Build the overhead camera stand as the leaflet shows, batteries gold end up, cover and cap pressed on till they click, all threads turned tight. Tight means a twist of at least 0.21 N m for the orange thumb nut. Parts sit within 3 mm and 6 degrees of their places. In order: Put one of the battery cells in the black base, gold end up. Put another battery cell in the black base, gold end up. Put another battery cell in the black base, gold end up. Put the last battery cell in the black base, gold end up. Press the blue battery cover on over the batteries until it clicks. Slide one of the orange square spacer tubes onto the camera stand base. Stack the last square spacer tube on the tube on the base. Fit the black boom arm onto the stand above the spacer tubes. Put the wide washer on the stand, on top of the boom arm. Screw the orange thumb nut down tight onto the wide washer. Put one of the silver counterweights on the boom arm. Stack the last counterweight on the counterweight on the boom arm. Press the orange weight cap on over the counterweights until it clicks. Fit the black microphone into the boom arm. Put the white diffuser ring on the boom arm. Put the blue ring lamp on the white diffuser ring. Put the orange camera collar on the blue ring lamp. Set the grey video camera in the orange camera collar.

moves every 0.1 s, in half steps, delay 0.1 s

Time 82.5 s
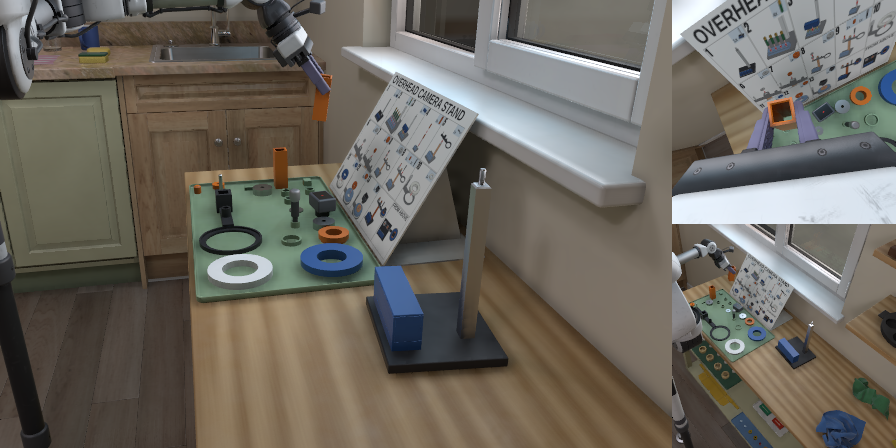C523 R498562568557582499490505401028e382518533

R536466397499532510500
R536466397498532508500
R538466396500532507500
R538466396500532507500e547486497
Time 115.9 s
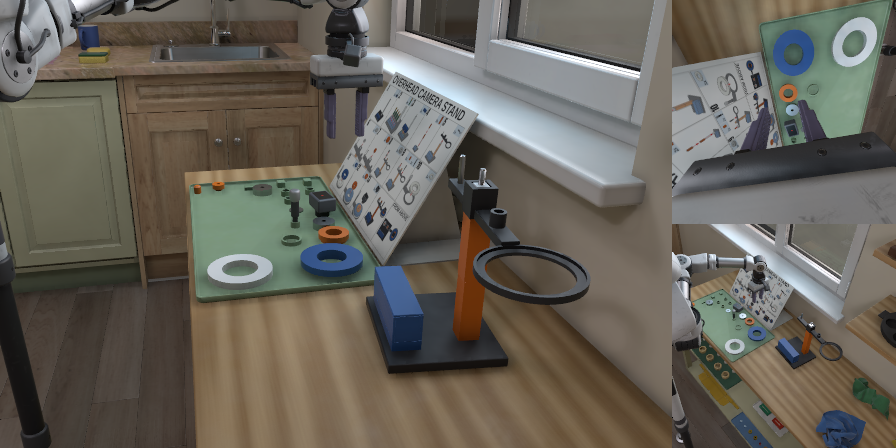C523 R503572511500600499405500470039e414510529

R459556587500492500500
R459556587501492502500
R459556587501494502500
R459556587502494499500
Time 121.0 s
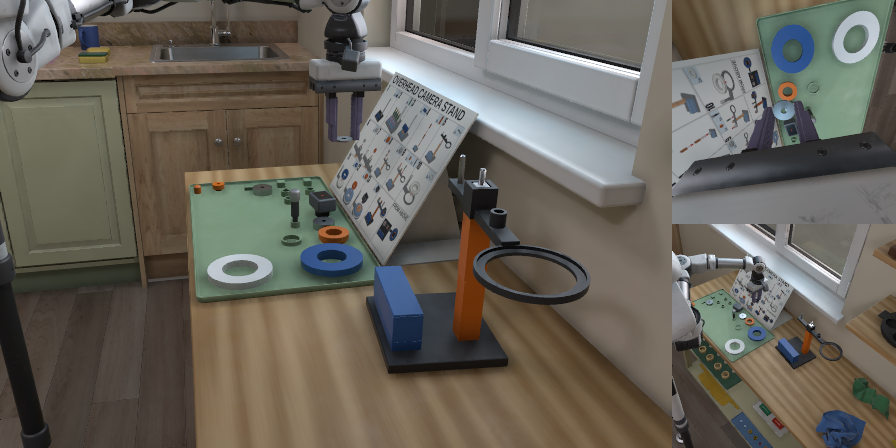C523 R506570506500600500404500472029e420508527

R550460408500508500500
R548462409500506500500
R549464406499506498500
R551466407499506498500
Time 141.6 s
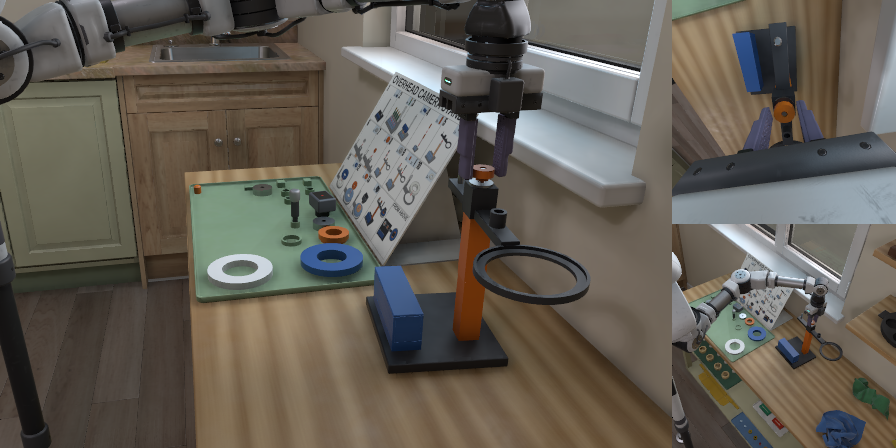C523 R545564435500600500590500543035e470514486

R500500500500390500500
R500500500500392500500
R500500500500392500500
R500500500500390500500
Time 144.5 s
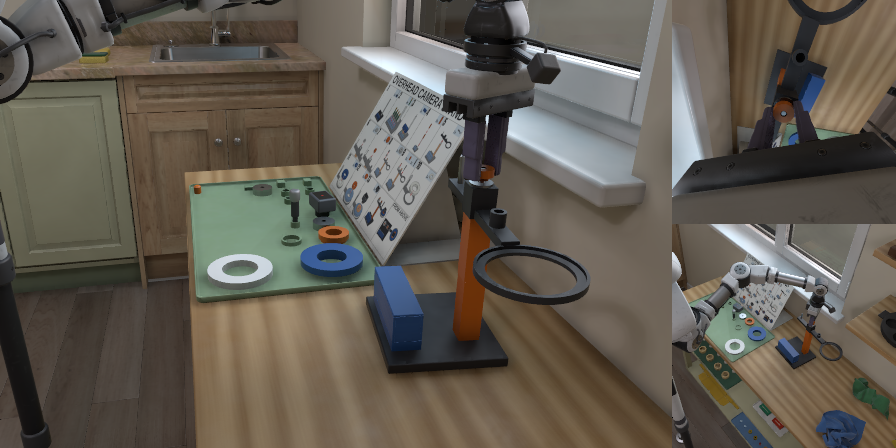C523 R545564435501600500421500439027e468504485

hold
R499500498500520500500
R499500498500556500500
R499500498501588502500
R499500498501604502500
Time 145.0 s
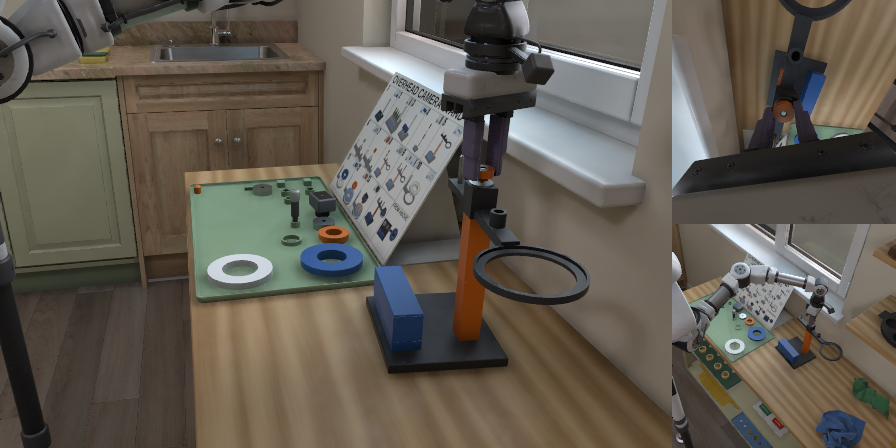C523 R545564435501600500408500460027e468505485

R499500498500610500500
R499500498498614501500
R499500498500614500500
R499500498500614500500
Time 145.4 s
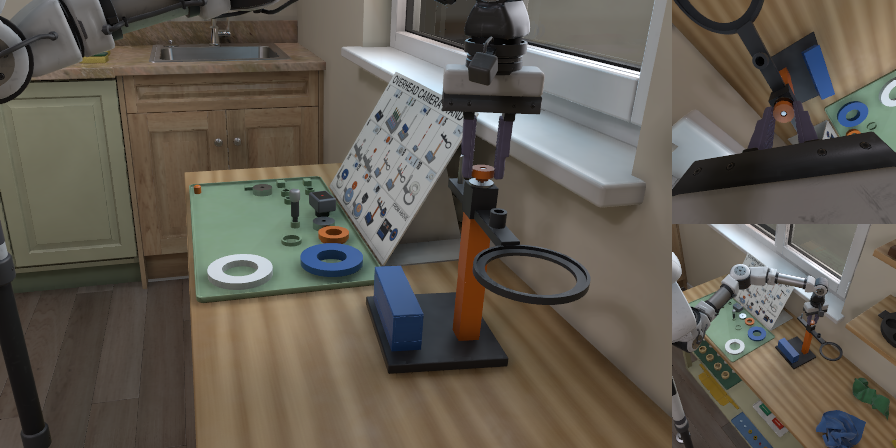C523 R545564436500600500406500534027e469508486

R497500499501614502500
R497500499501614502500
R497498499501614502500
R497498499501614502500
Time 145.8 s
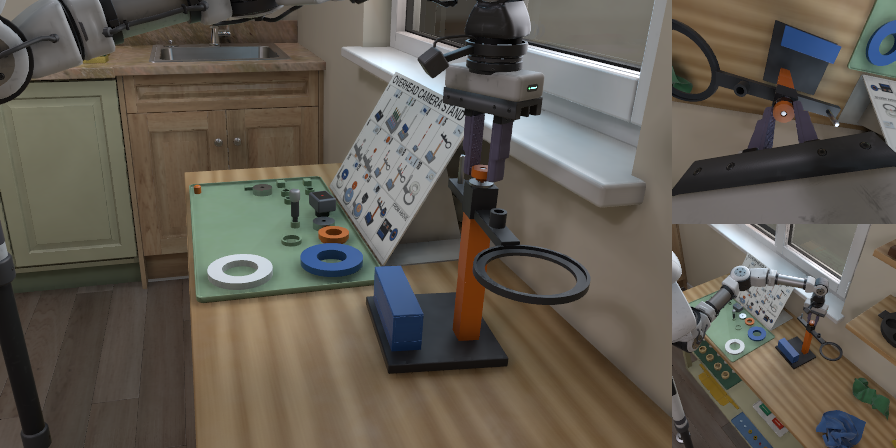C523 R545564435501600500457501590027e469510486

R497498499501614502500
R497498499501614502500
R496498500501614502500
R496498500500614500500
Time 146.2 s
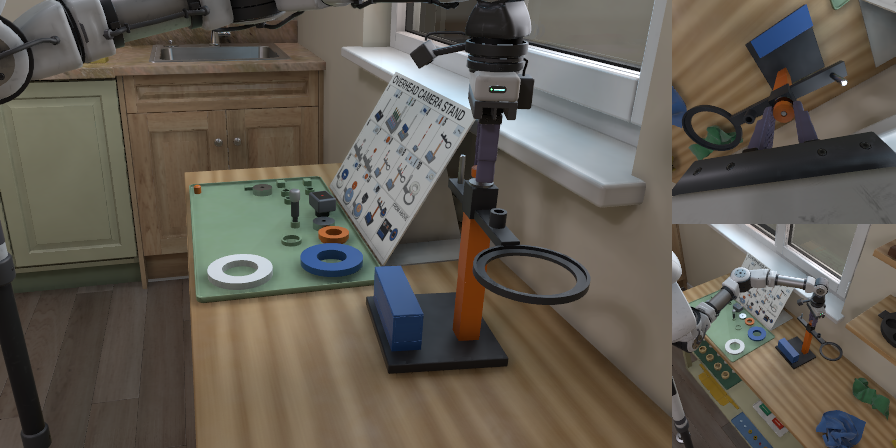C523 R545564435500600499534501594027e470512486

R496498500502614499500
R497498502502614499500
R497498502503614501500
R498498501503614501500
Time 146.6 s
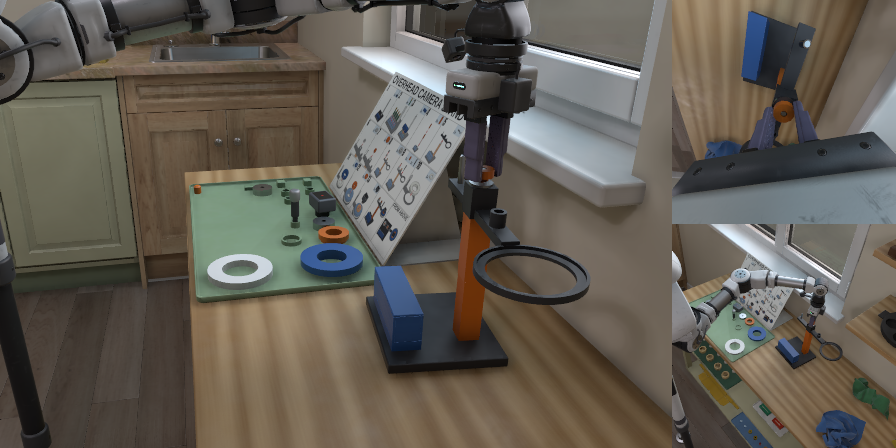C523 R545564435500600499591500543027e470514487

R498498501502614499500
R498498501500614500500
R498498501500612500500
R499498503502612499500
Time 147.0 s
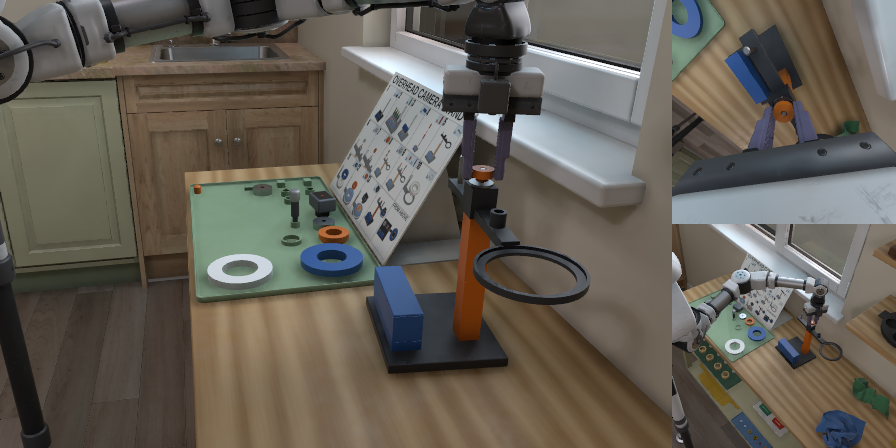C523 R545564435500600499597500475027e470515487

R499498503502612499500
R501498502500612500500
R500498500500612500500
R500498500502614499500
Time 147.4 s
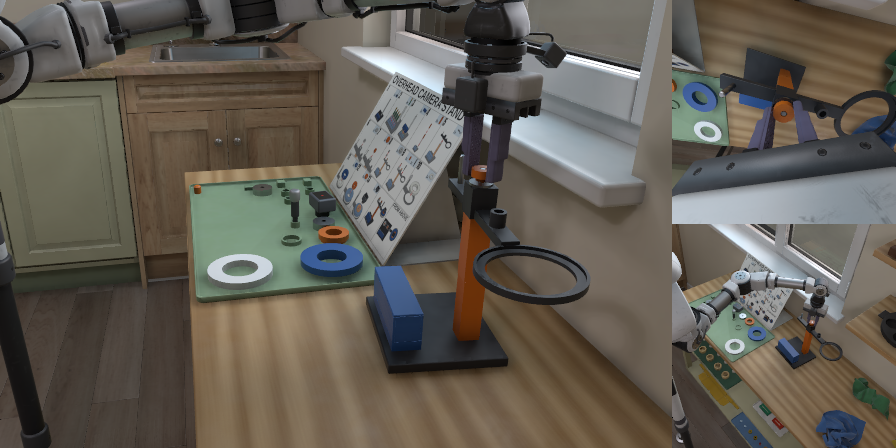C523 R544564435500600499542499409027e470517487

R500498500502610499500
R500496500500602500500
R500496500500576500500
R500496500502540499500
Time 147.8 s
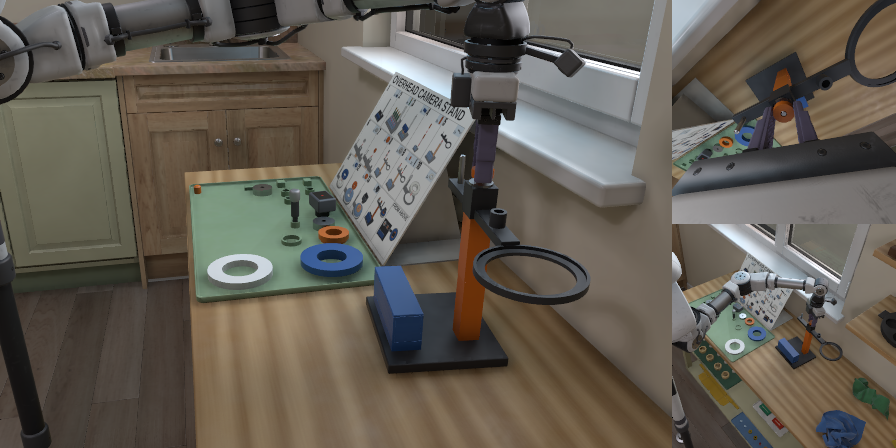C523 R544564435500600499471499404027e470518487

hold
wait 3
R500496500500500500510
R500496500500500500508
hold
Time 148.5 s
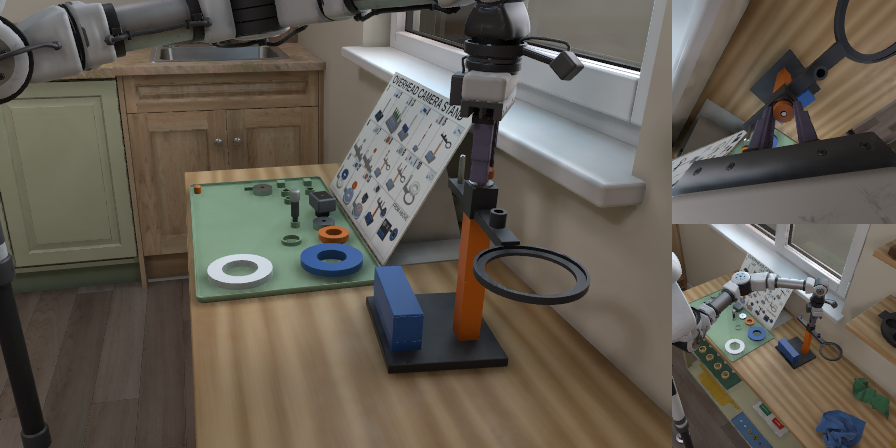C523 R544564435500600499461499408027e471518487

hold
R500498500
hold
R500502500500480500500e503506498
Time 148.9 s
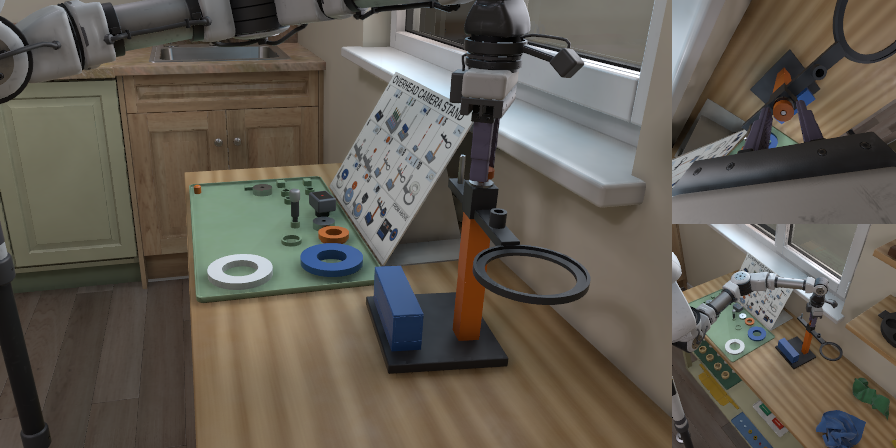C523 R545563435500600499461499408035e471517487

R500502500500446500500
R500500500500416500500
R500500500500400500500
R500500500500394500500
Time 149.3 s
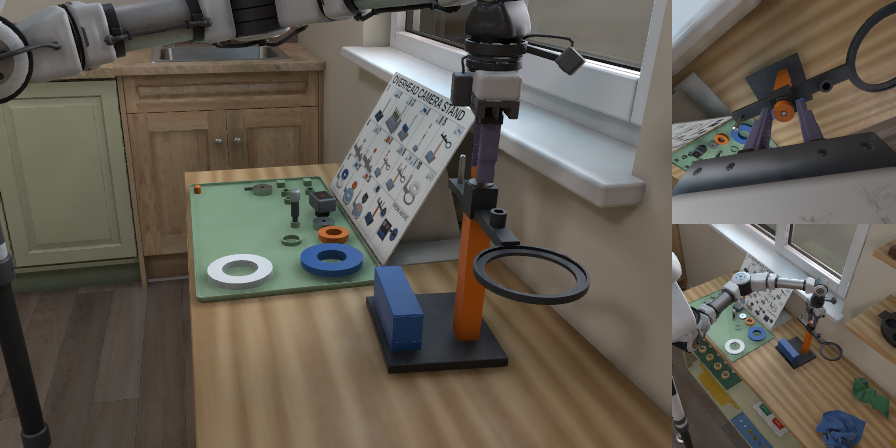C523 R545564435500600500510500401035e471518487

R500500500500392500500
R500500500500390500500
R500500500500390500500
R500500500500390500500
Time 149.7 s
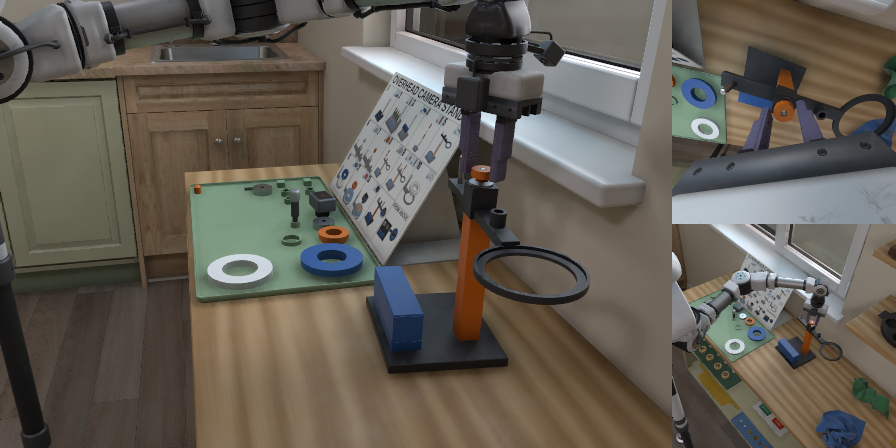C523 R545564435500600500576500435035e470516486

R500500500499390498500
R500500500499390498500
R500500500500390500500
R500500500498390501500
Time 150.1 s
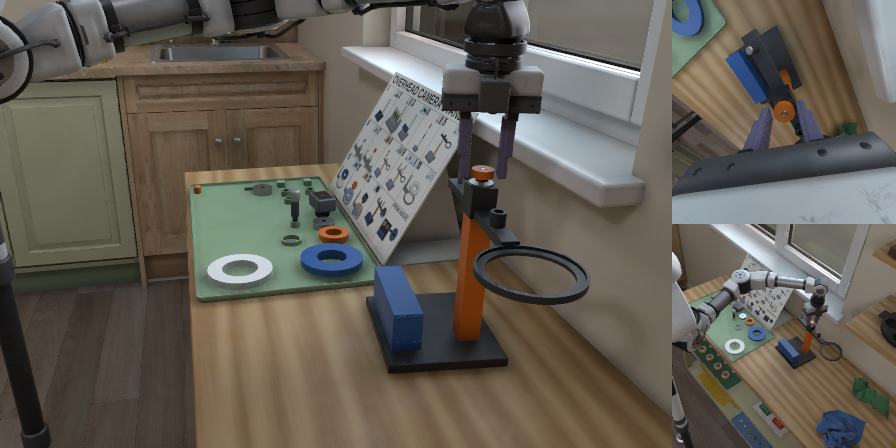C523 R545564435500600500600500497035e470515487

R500500500500390500500
R500500500500390500500
R500500500500390500500e498500501
R500500500500390500500
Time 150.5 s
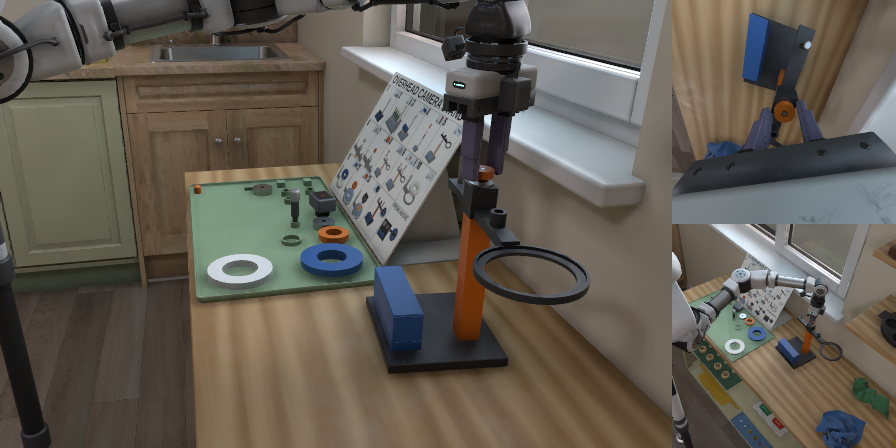C523 R545564435500600500574500567035e470513486

R500500500500390500500
R500500500500392500500
R500500500499392498500
R500500500499390498500
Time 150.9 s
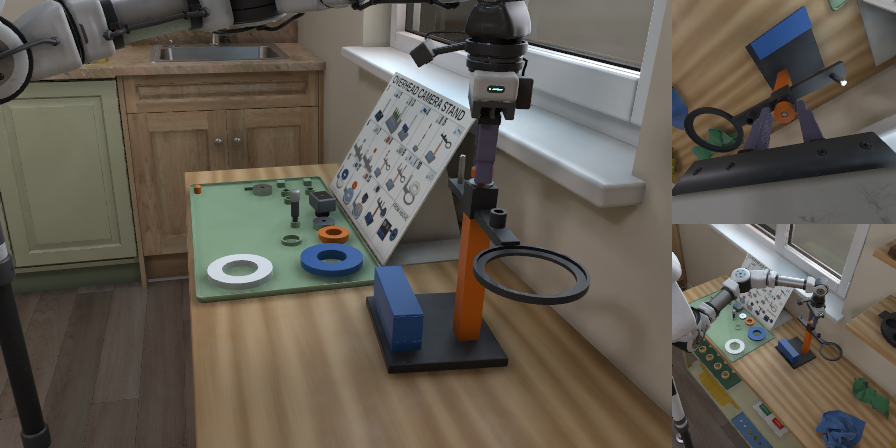C523 R545564435500600500498500600035e470512486

R500500500500390500500
R500500500500390500500
R500500500500390500500
R498500501500390500500
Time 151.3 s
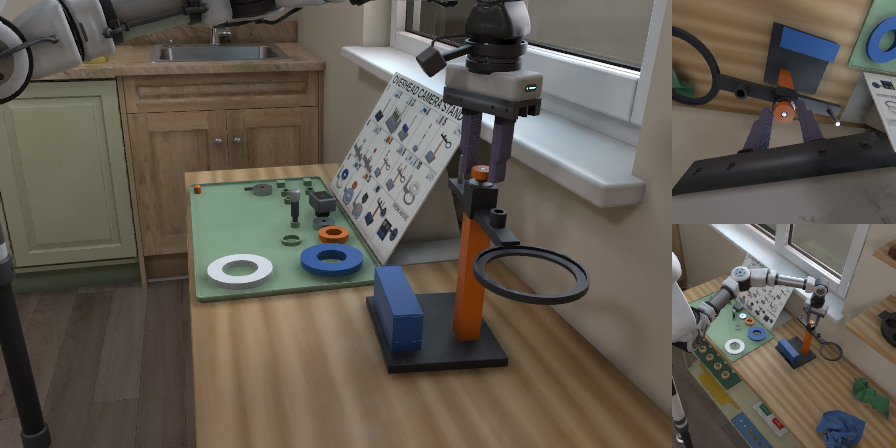C523 R545564435500600500429500570035e469510486

R498500501500390500500
R500500500500390500500
R500500500500390500500
R500500500500394500500
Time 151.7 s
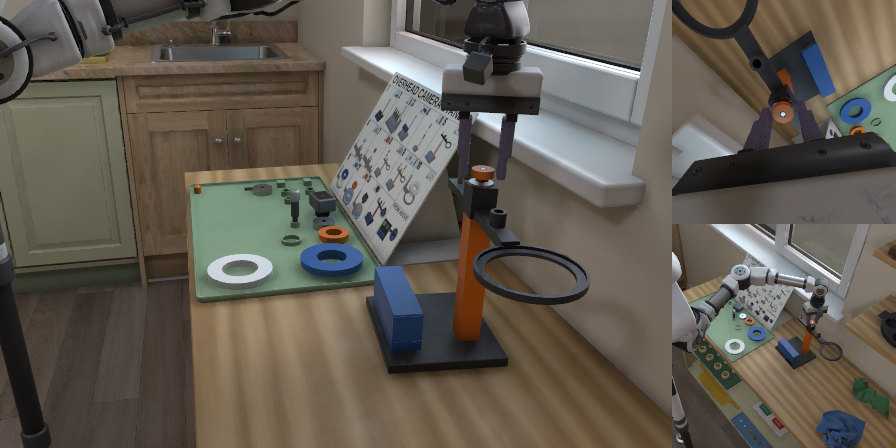C523 R544564435500600500400500501035e469507485

R500498500500402500500
R500500500500424500500
R500500500500456500500
R500502500500478500500
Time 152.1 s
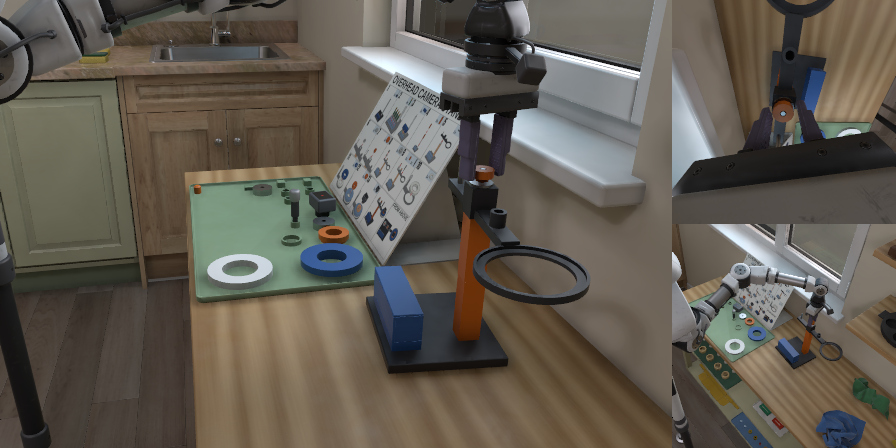C523 R545564435500600500412500452035e468505485

R500502500500484500500
R500500500500484500500
R500500500500486500500
hold
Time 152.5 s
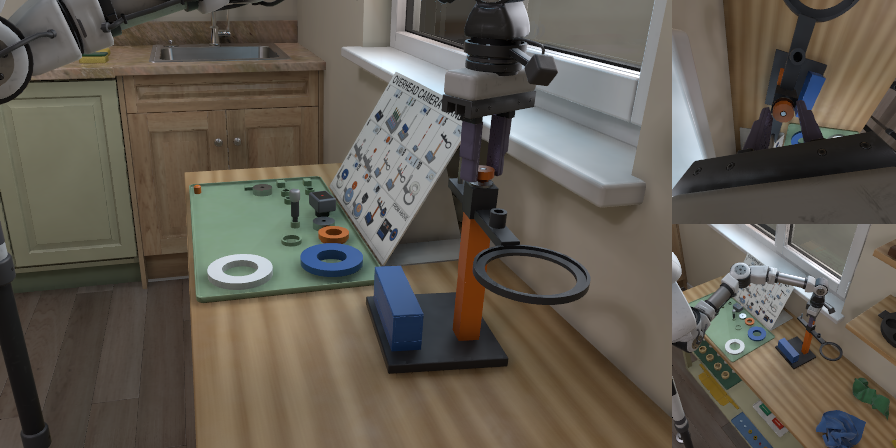C523 R545564435500600500419500442035e468504485

R500502500500496500500
hold
R500500500500500500465
hold
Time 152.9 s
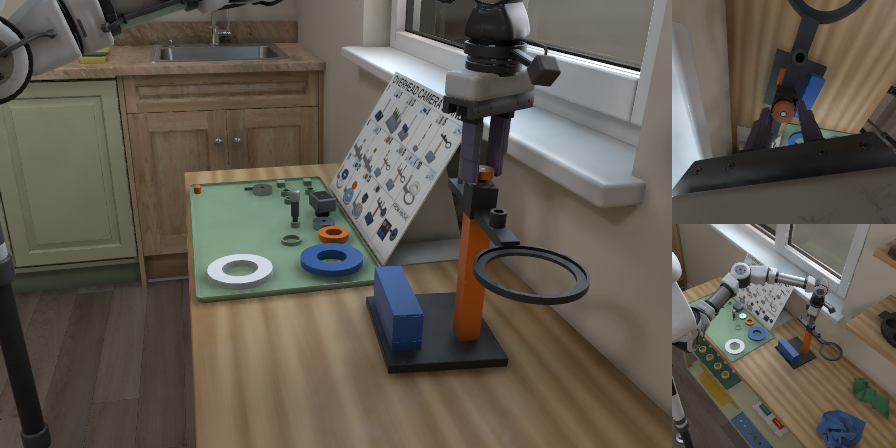C523 R545564435500600500420500440035e468504485

hold
hold
R499500498
hold
R499500498498520501500
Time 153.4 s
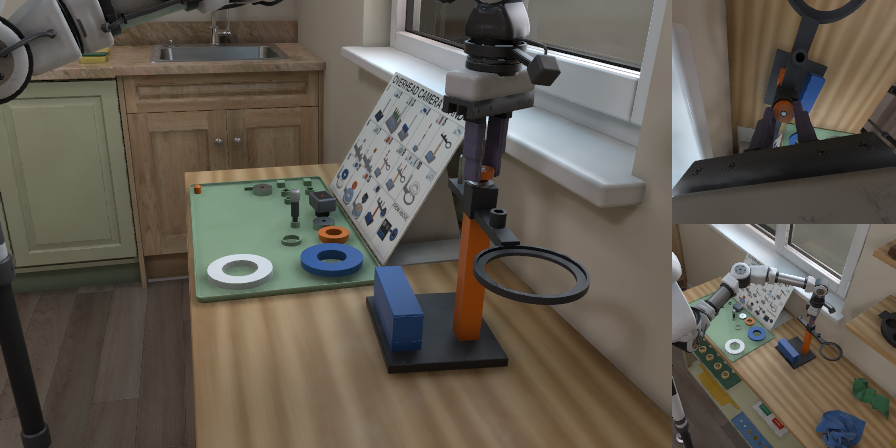C523 R545564435500600500420500440026e468504485

R499500498498554501500
R499500498500586500500
R499500498500604500500
R499500498500610500500
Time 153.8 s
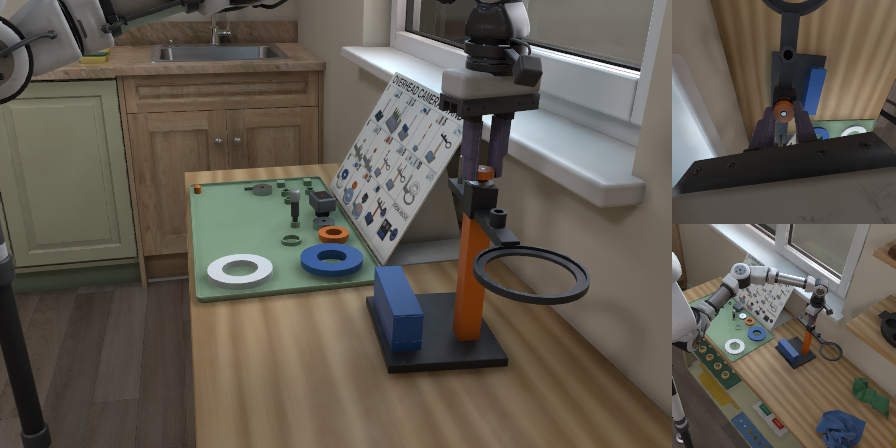C523 R545564436500600500403500477026e469506485

R499500498500614500500
R499500498500614500500
R499498498500614500500
R496498498501614502500
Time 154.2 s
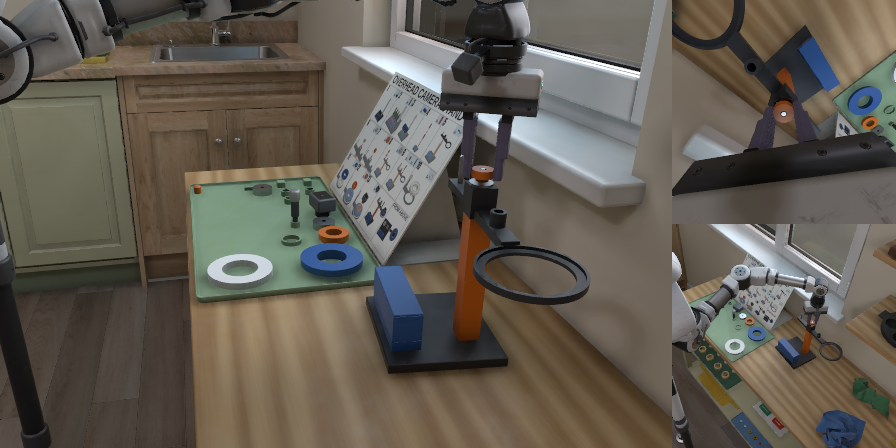C523 R545564436501600500410501543026e469508486

R496498498501614502500
R496498498501614502500
R497498499500614500500
R497498499500614500500
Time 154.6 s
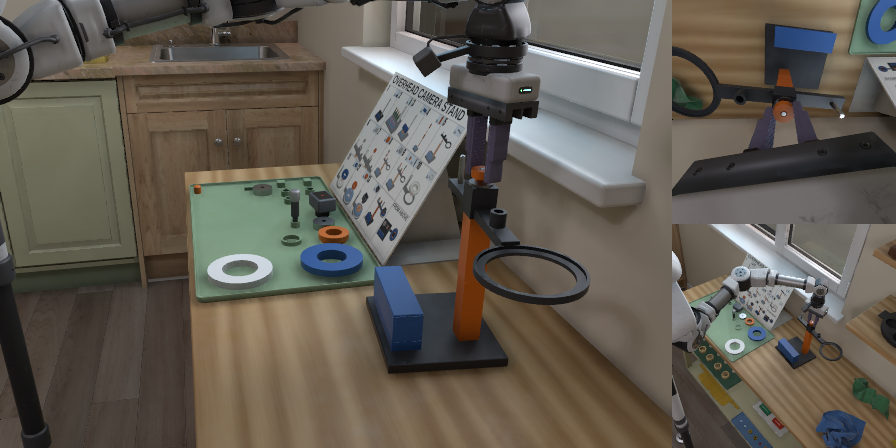C523 R545564435501600500476500597026e469511486

R497498499501614502500
R496498500501614502500
R496498500501614502500
R496498500500612500500
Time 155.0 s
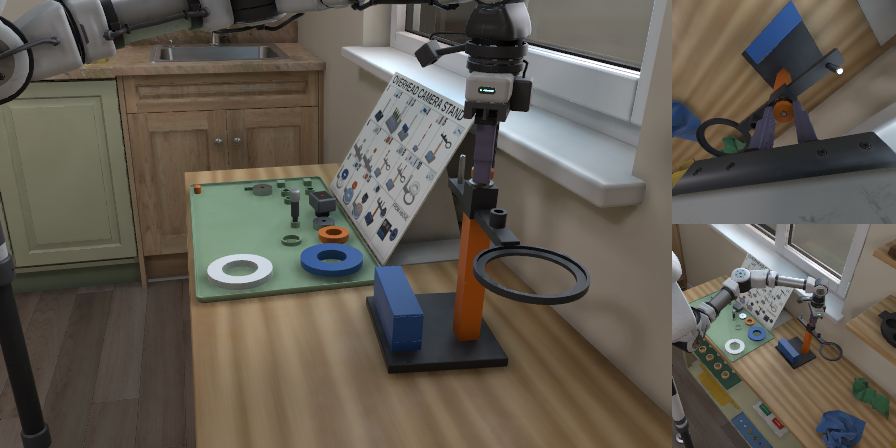C523 R545564435500600499552500585026e470513486

R497498502500612500500
R498498501501614502500
R498498501503614501500
R498498501502614499500
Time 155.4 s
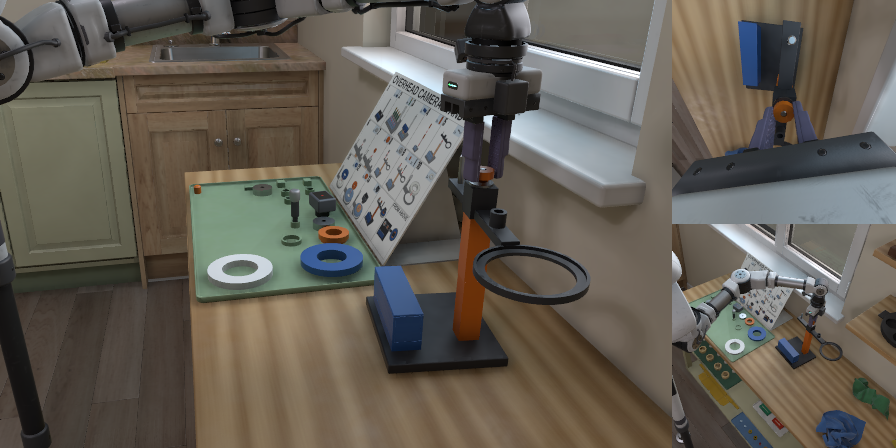C523 R545564435500600499597500524026e470515486

R498498501500612500500
R498498501500612500500
R498498501500612500500
R499498503500614500500
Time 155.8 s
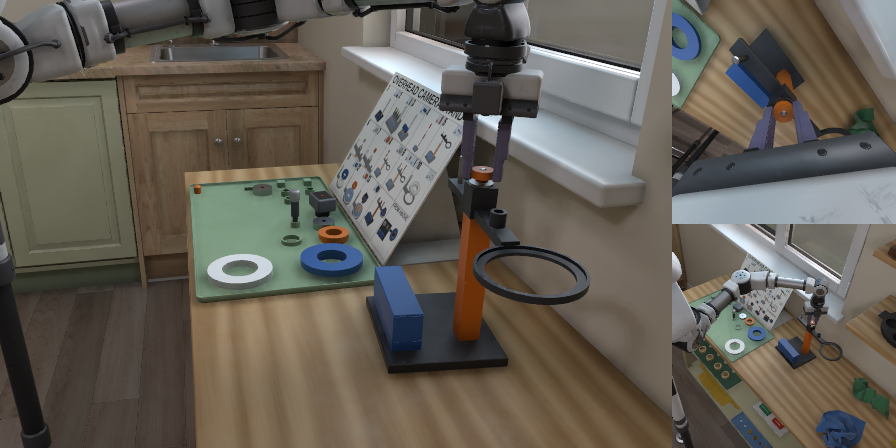C523 R545564435500600499585500448026e470516487

R501498502500614500500
R500498500500612500500
R500496500500612500500
R500496500502608499500
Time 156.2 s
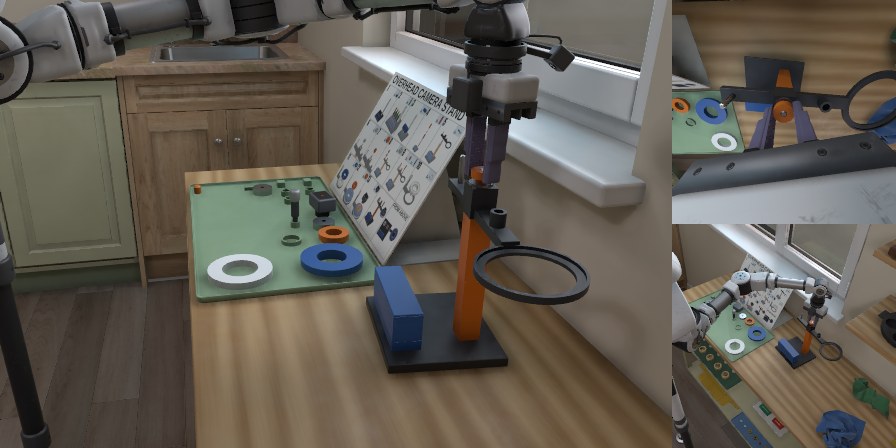C523 R544564435500600499533499406026e470517487

R500496500502602499500
R500496500500578500500
R500496500500540500500
hold
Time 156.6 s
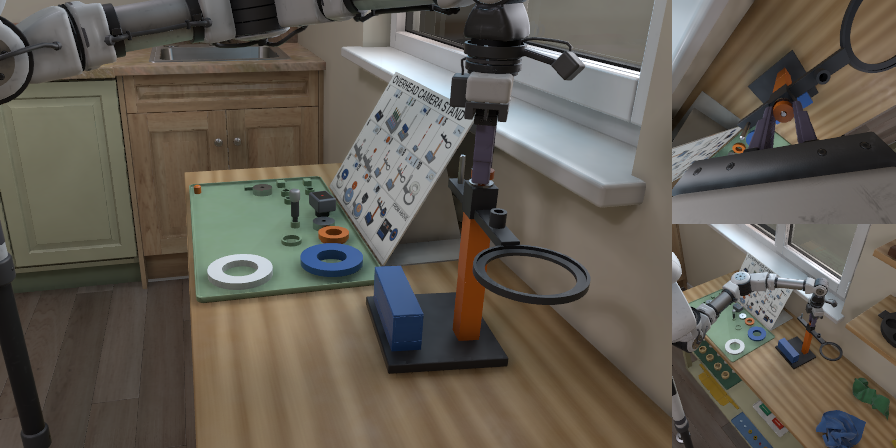C523 R544564435500600500463499407026e471518487

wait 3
R500494500
Re502504499
R500492500
hold
